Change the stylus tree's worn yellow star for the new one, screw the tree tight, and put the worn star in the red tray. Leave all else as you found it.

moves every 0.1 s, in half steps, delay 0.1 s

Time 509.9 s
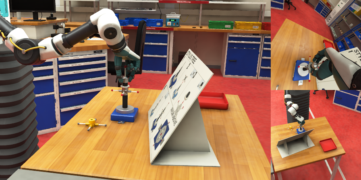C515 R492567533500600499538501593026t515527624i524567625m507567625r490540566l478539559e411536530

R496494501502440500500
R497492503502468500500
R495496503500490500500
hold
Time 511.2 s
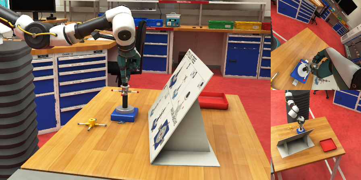C515 R492567533500600500519500598017t515530625i524561626m506564626r490540566l478539559e415529531

R497498503500582500500t502520493i498491496m500489495r500500497
R497496505500598500500t503521492i498489496m499489495l501500497
R499496504498612500500t503518494i499491497m500491496r500500497
R499496506500620500500t503520493i498490497m500489496r500500497l501500498
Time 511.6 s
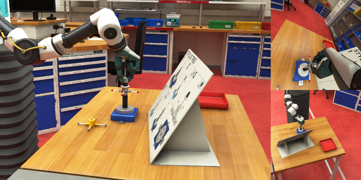C515 R491567534500600499573501569014t515533624i524561625m506563625r491540562l479539556e404546532

R501496506500624498500t502522492i498489496m500488495l500500498
R501496504500624498500t502523491i497489496m499487495r500500497l500500498
R501496504498624500500l500500498
R500496502498624500500t503524491r499501497l500501498
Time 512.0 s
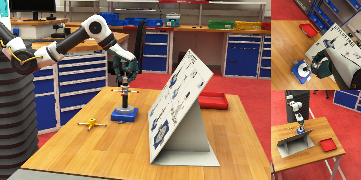C515 R492567534500600500599500484013t515533624i523560625m506562625r491540559l479539554e398554547

R500496502498624500500
R500496502498624500500
R500496500499624502500t502523491r500501499l500501498
R500496500499622502500
